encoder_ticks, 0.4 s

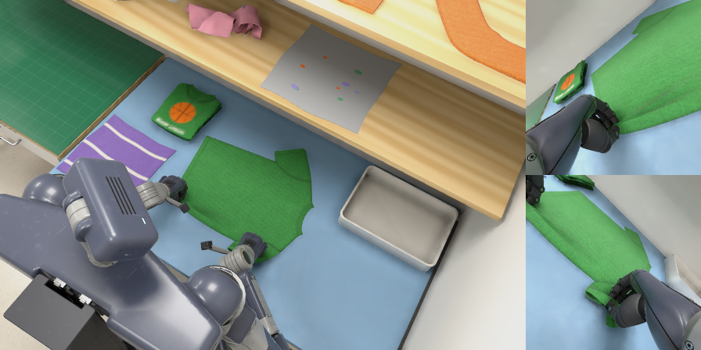R joints 88 40 -132 125 1 -70 51, 351 -137 814, 0 0 -100, 99 12 0, 0, tips 17 46 119, 21 59 123, 4 60 123, -12 60 122, -28 62 110. L joints -82 -19 53 118 -8 -77 41, 396 147 814, 1 -1 -100, -99 -12 -1, 1, tips 16 -46 119, 21 -62 123, 4 -61 123, -12 -63 121, -28 -65 110. Torso joints 579. Base. Camera -151 -395 2224, 47 22 -86, 50 -87 6
3048,2503,547,3467,2054,1252,2633,0,17,46,119,21,59,123,4,60,123,-12,60,122,-28,62,110,1118,1835,2653,3391,1953,1171,2512,1,16,-46,119,21,-62,123,4,-61,123,-12,-63,121,-28,-65,110,579,0,0,2048

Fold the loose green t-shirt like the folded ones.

3039,2495,560,3456,2059,1252,2626,0,19,65,110,20,44,118,4,53,121,-12,57,122,-28,59,110,1115,1846,2665,3380,1952,1174,2499,0,19,-66,109,20,-46,118,4,-54,121,-12,-60,121,-28,-61,110,579,0,0,2048
